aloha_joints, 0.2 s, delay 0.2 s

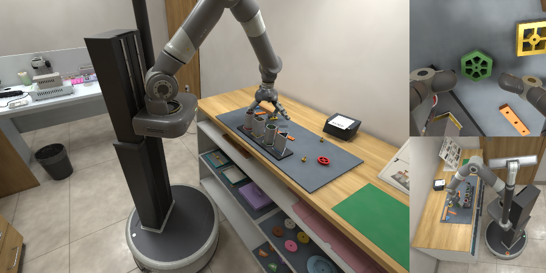R joints -28 35 9 110 -21 41 20, 480 300 47, 2 0 -100, 97 24 2, 48, tips 0 -37 158, 30 124 157, 0 35 160, -30 122 159. Torso joints 775. Base. Camera 406 -704 605, -20 79 -58, 97 23 -2
[-0.490, 0.603, 0.164, 1.918, -0.363, 0.720, 0.342, 0.32, 0.000, -0.037, 0.158, 0.030, 0.124, 0.157, 0.000, 0.035, 0.160, -0.030, 0.122, 0.159, 0.775, 0.000, 0.000, 0.000]

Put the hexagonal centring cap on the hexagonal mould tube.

[-0.494, 0.638, 0.157, 1.922, -0.362, 0.676, 0.356, 0.28, 0.000, -0.035, 0.157, 0.030, 0.124, 0.157, 0.000, 0.032, 0.160, -0.030, 0.124, 0.157, 0.775, 0.000, 0.000, 0.000]
